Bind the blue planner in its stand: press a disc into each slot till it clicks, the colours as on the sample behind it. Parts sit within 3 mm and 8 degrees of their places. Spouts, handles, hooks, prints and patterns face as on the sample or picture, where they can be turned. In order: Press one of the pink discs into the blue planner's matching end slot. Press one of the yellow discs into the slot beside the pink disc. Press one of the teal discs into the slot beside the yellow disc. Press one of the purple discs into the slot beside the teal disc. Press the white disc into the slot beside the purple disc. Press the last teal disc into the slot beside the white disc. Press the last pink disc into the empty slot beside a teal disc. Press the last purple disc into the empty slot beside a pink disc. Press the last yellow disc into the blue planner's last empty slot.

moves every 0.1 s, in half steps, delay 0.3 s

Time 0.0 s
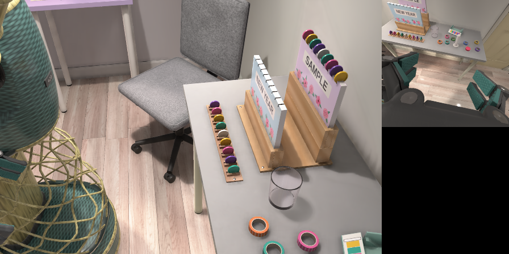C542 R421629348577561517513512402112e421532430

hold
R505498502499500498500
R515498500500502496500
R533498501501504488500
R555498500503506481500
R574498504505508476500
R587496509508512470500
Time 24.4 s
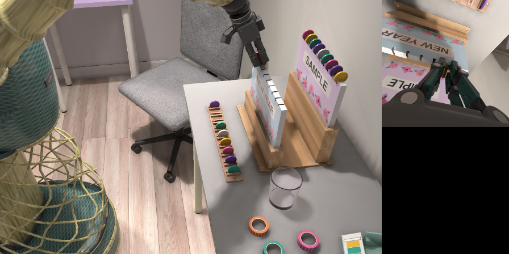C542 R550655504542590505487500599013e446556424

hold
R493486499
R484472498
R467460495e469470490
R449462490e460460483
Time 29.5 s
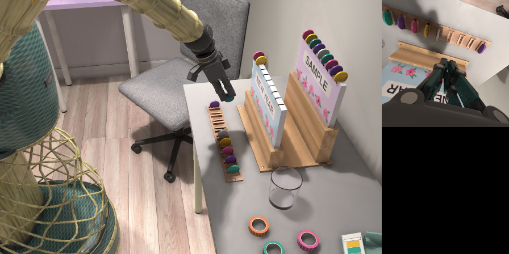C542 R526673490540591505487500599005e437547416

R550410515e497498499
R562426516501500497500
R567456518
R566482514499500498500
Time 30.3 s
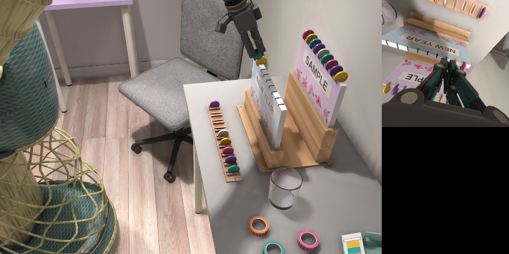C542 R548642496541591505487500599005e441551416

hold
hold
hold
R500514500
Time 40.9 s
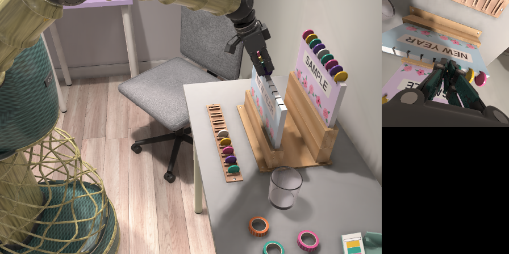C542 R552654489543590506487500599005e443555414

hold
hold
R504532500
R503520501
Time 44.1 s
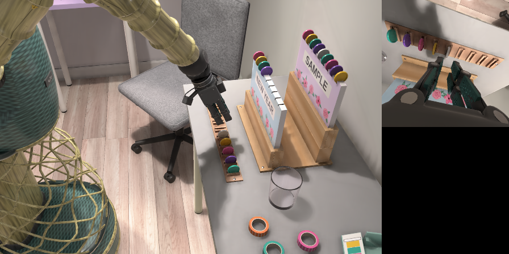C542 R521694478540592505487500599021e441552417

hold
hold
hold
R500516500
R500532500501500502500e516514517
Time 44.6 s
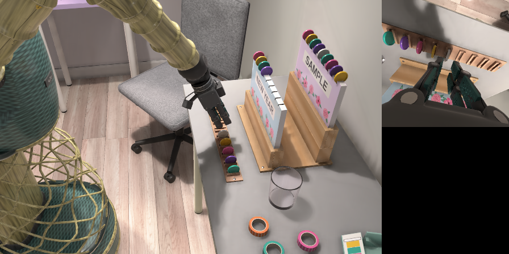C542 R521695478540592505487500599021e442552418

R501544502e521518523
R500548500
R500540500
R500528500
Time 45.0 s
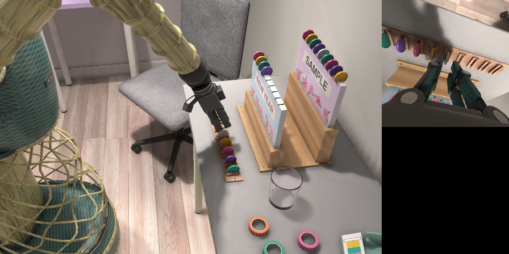C542 R521701478539592505487500599021e445555421

R500514500
R500506500
hold
hold
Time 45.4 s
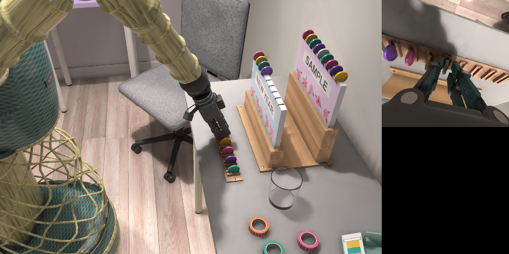C542 R521708478539592505487500599021e448558424

R500500500500500500479
hold
hold
hold
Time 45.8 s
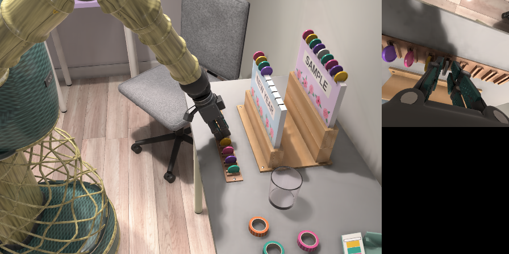C542 R521708478539592505487500599015e448558424

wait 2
R498482501
R500462500
R500440500
R503426501
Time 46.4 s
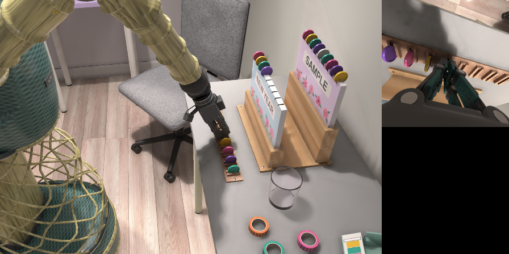C542 R521708478539592505487500599005e448557424

R512416503499500498500
R523410503e467478460
R530404504e470482457
R531400506e472486458
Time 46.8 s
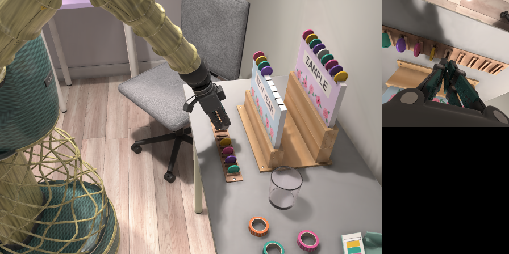C542 R521694478539592505487500599005e441551416

R535398504501500497500
R536398506
R536398506501500497500
R537400505e482488488
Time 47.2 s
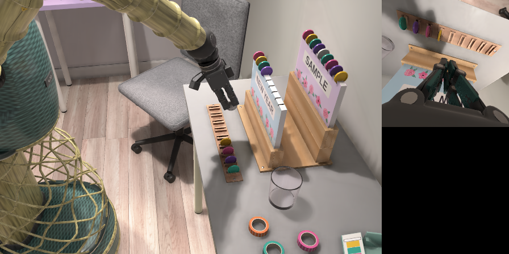C542 R528673479540592505487500599005e434548407

R549410507498500496500e495494502
R562424512498500496500e512506508
R570456510e526518515
R568484509e533524520
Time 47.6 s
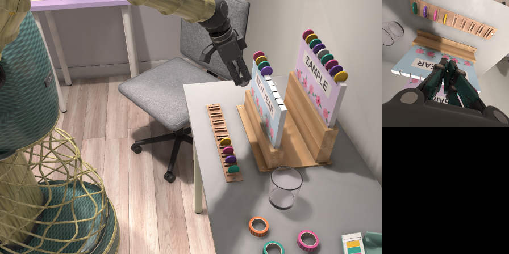C542 R536650479541591506487500599005e431547404

R550500508
R531500506
R514500502
hold
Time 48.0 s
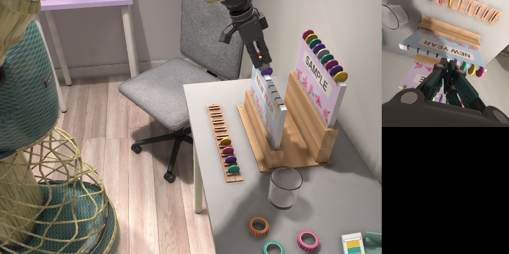C542 R550642481542591505487500599005e438551407

hold
hold
hold
R500516500
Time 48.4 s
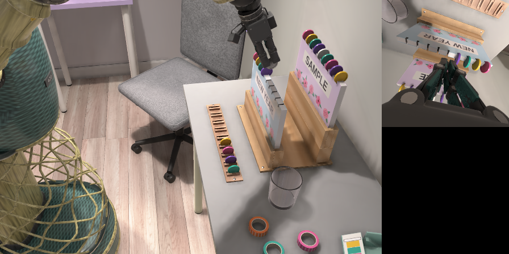C542 R553642482542590505487500599005e439552408

R500530500
R500538500
R498536501
R498532501e505504506
R498526501
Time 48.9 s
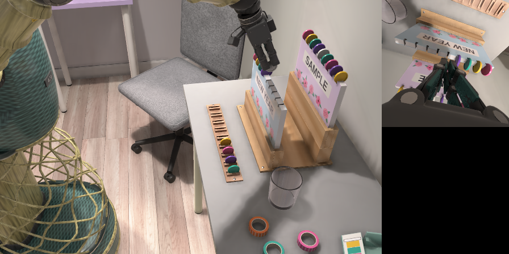C542 R553646482542590505487500599005e440554408

R498520501
R500518500
R502520499
R503528501
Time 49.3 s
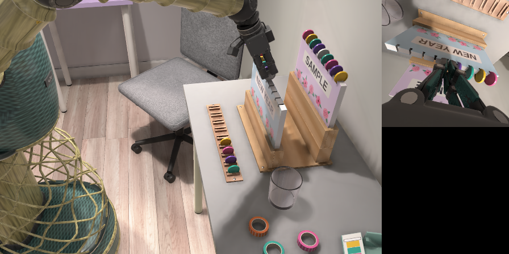C542 R553653482542590505487500599005e442555409

R505538502
R507546501
R506548499
hold
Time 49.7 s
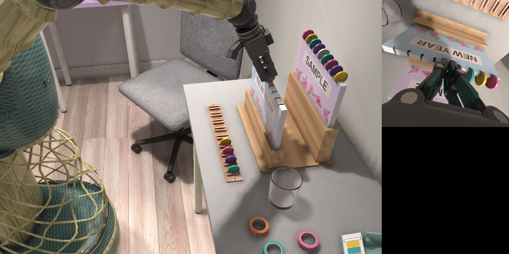C542 R553654482544590505487500599005e442555409

R506548499500500504500
hold
R504546500
R504534500
R502520499e504504505
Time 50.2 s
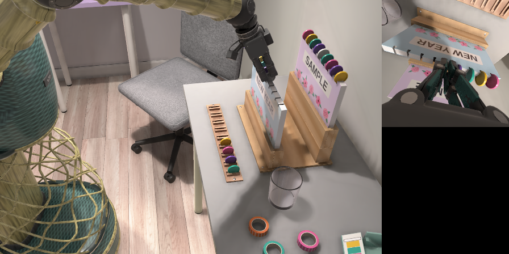C542 R553654482545589506487500599005e442555409

R500512500
R500508500499500503510
R500506500499500503507
hold
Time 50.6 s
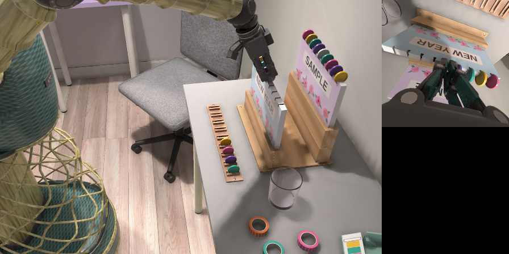C542 R553654482544590506487500599005e442555409

hold
hold
hold
hold
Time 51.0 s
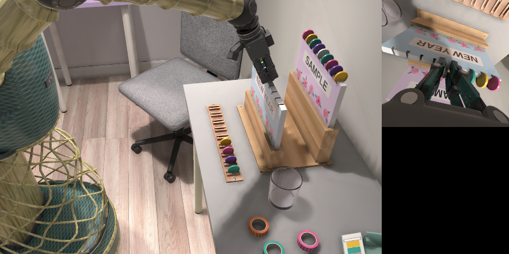C542 R553655482543590505487500599013e442555409

R494486501
R484472498
R467460491
R452460482
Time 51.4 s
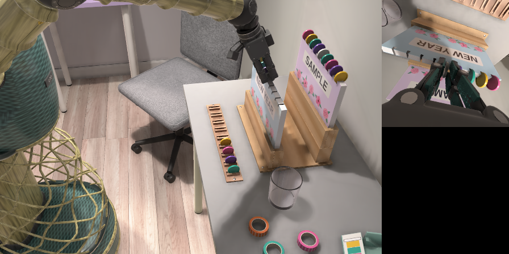C542 R553654482543590505487500599013e442555409

R438476464e449466459
R431500450501500502507e447472451
R443530440
R460554435
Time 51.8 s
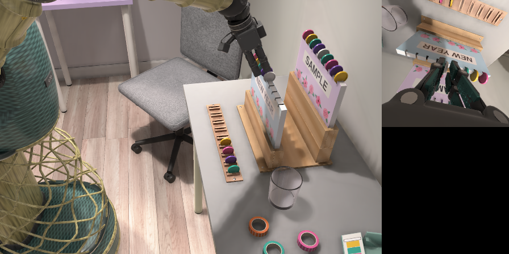C542 R543647477543590505487500599013e433548403

R475570434499500503500
R480574437499500503500e500518465
R483574438499500503500e501518469
R483572438499500503500e503522468
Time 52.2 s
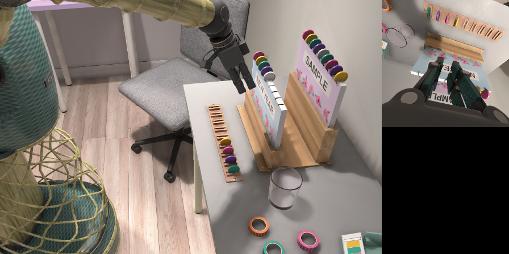C542 R533657464542590506487500599020e427548392

R482574436e503524468
R481574438499500503500e504524470
R484572444e506524475
R485572452499500503500e510522483
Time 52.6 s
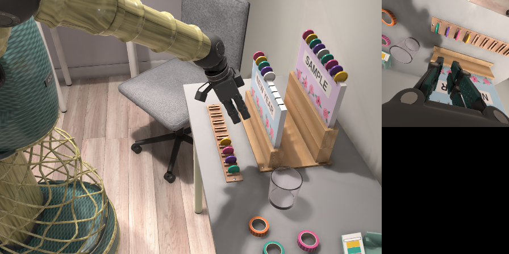C542 R529673449541591505487500599020e427553385

R490566467e516522493
R494556481e520518504
R497540493e517510510
R498526501e513506510
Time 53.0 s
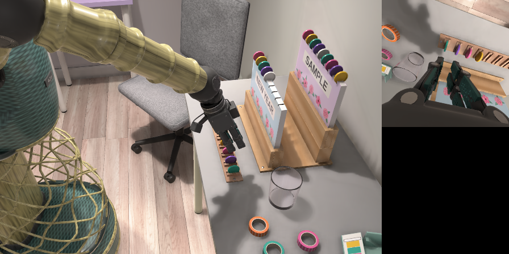C542 R526689439540592505487500599020e430558380

R500512500500502500500e507502506
Re503500501
hold
hold
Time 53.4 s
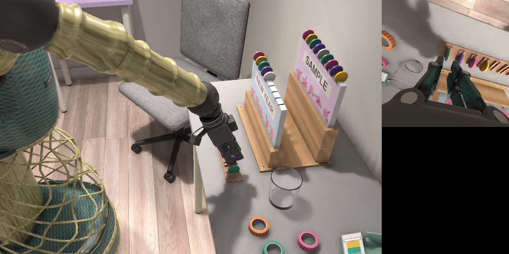C542 R526695438540592505487500599020e433560382

hold
hold
R498516501
R498534501
R498546501
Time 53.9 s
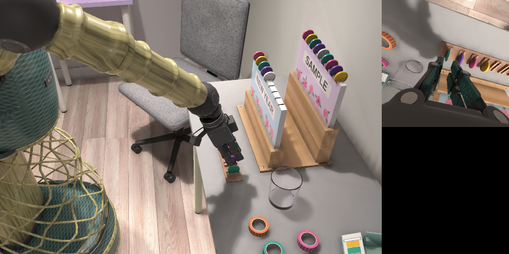C542 R526695438540592505488500599020e433560382

R500548500
R500538500e520514515
R498528501e515510513
R498514501e508506507
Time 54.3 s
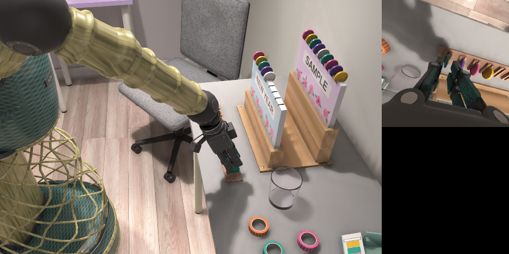C542 R526704438540592505487500599020e438564385

R501506502e503502503
R500502500e503502501
hold
hold
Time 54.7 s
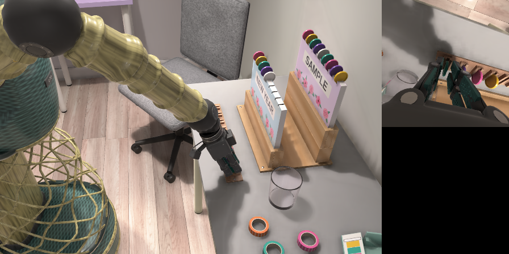C542 R526708438540592505488500599020e440565386

R499500503500500500480
hold
R500498500
hold
hold
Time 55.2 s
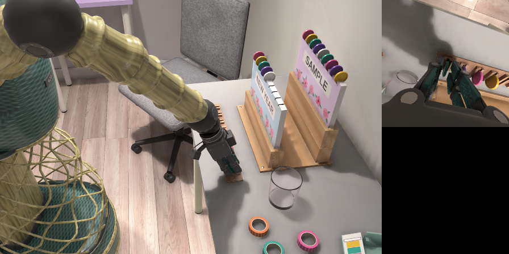C542 R526708438540592505488500599007e440565387

hold
R501484502
R501466502
R499444503
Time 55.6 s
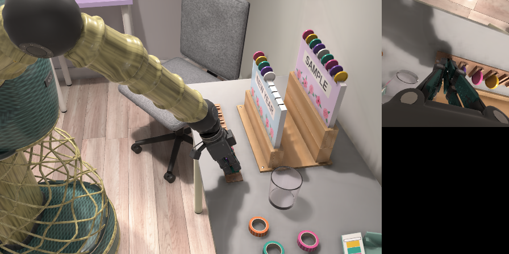C542 R526708438540592505488500599005e440565386

R501430506
R507422516
R515420528
R521416541e482474508
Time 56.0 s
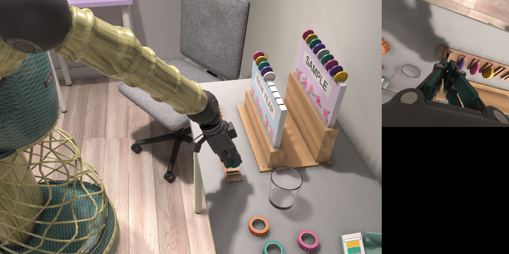C542 R526697438540592505488500599005e434560384

R522414549501500497500e486474517
R524410553e487476519
R523410551e490478517
R525412550499500498500e493480519
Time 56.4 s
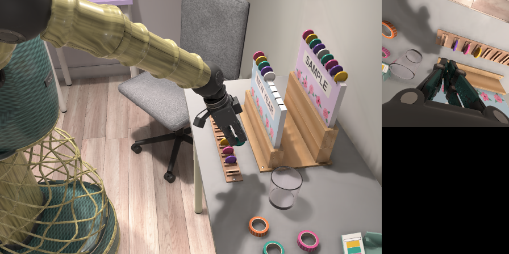C542 R530679446540591505488500599005e430555385

R525412550e495480522
R526412552501500497500e495482524
R530414552e500484529
R542430554501500497500
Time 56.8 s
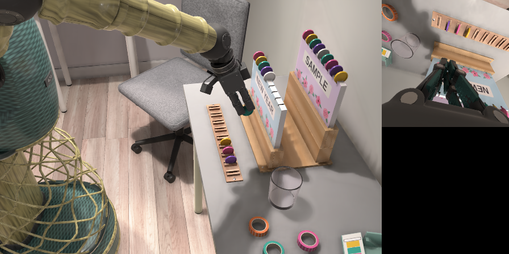C542 R535659457541591505488500599005e428550389

R554446552
R561470543
R557488534
R543500522
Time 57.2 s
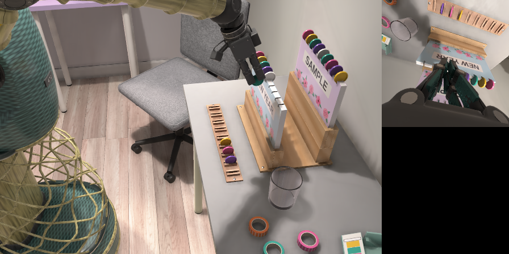C542 R544643469542591505488500599005e431549397

R527502512e516508521
R511502506
hold
hold
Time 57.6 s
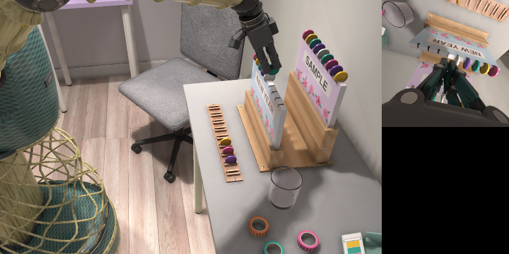C542 R554642474542591505488500599005e437553403

hold
R500500500
hold
hold
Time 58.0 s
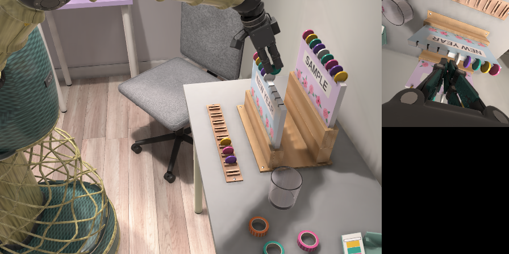C542 R554642474542590505488500599005e437553403

R500514500
R498528501
R498536501
R498536501
R498532501
R498526501
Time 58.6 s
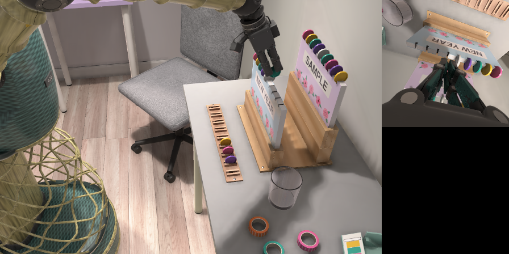C542 R554646474542590505488500599005e439554403

R498522501
R500518500e505500506
R503520501
R503526501
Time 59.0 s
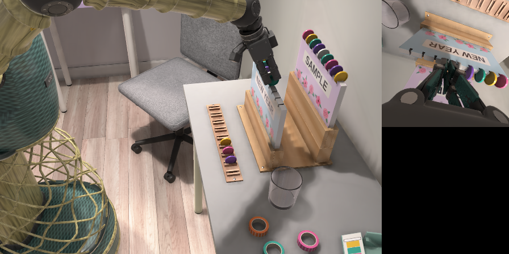C542 R554653474542590505488500599005e440556403

R503536501
R505544502
R507546501
hold
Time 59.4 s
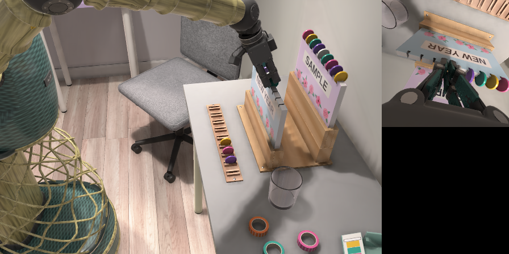C542 R554654474544590506488500599005e441555404

hold
R504534500
R503520501
R503512501
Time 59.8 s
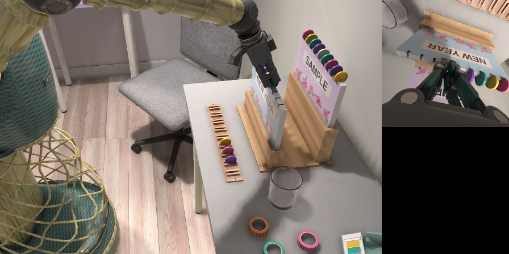C542 R554654474544589505488500599005e441556404

R500508500499500503510
R500506500499500503507
hold
hold
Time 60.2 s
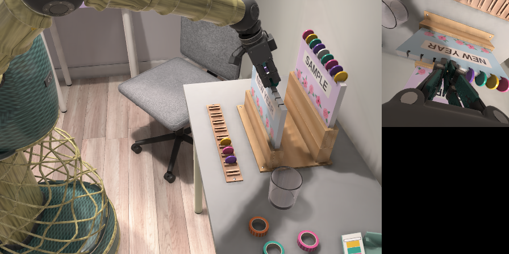C542 R554654474543590505488500599007e441556404

R498498501
hold
hold
hold
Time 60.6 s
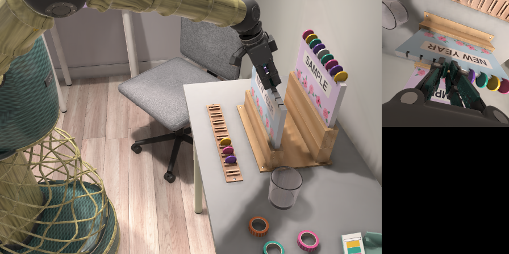C542 R554655474543590505488500599013e441556404

R493486499e491490500
R484472498e480482494
R467460495e469474485
R451462489e459468477
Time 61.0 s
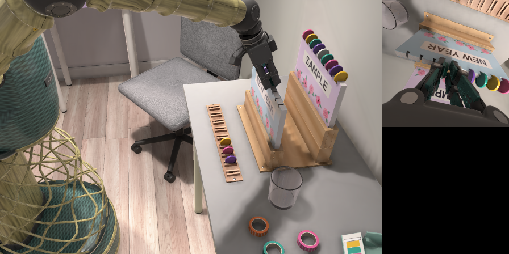C542 R553654474542590505488500599013e440555404

R433478482e449464468
R421506474500500500507e450470466
R432542471501498502500e468484473
R452572471
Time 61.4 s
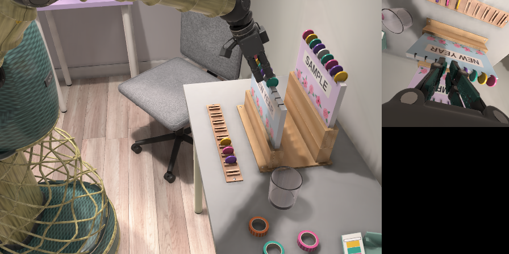C542 R543647472543590505488500599013e432549399

R466590474500500504500
R471592474
R471588474499500503500e515514504
R471588474499500503500e517512510
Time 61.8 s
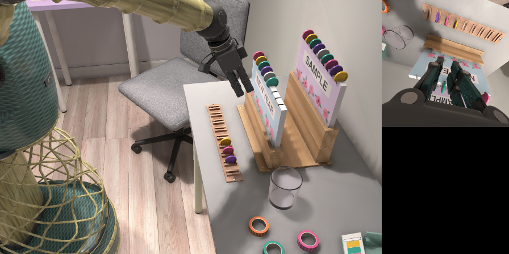C542 R531661466542591506487500599020e428548395

R474588477499500503500e523516512
R478584481499500503500e526516515
R485574487e527516521
R492558493e525514522
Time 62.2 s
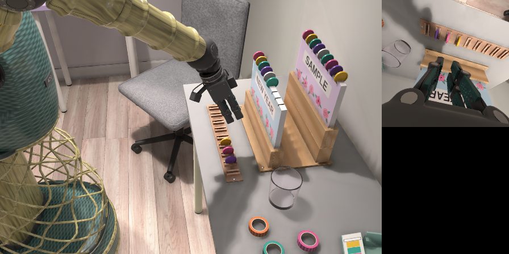C542 R526680460540591505487500599020e432551396

R497540497e519510518
R497526499e512508512
R498512501e505504506
Re501500502
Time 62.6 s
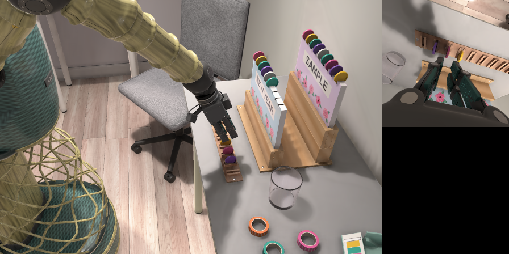C542 R524694458540592505487500599020e437554400

hold
hold
R500500500
hold
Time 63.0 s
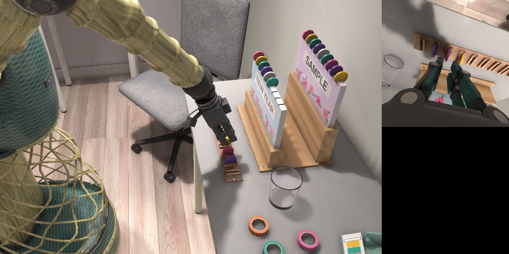C542 R523695458540592505487500599020e438554401

hold
R500516500
R500532500e518512516
R500546500501500502500e523516522
R498548501e525520522
R500540500
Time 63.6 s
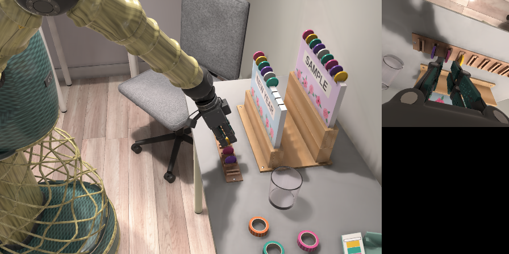C542 R523699458540592505487500599020e440556403

R500526500
R498516501
hold
R500500500
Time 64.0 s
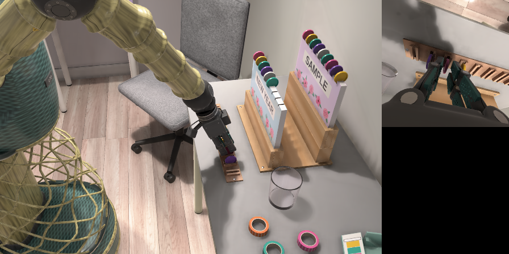C542 R523707458539592505487500599020e445559406

hold
R500500500500500500480
R500500500
hold
hold
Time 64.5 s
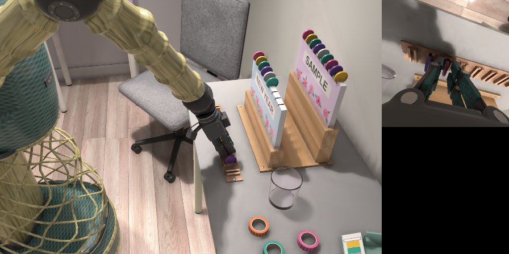C542 R523708458539592505487500599020e445560407

hold
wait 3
R500482500
R500462500
R501440502
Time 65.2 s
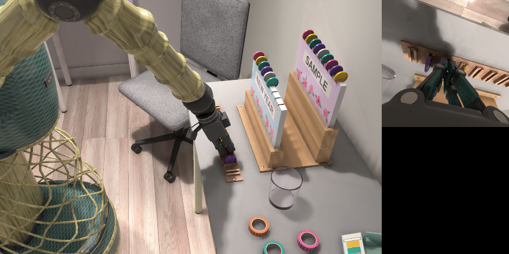C542 R523708458539592505487500599005e445560406

R503426503
R511416506499500498500
R521410508
R530404513e470482472
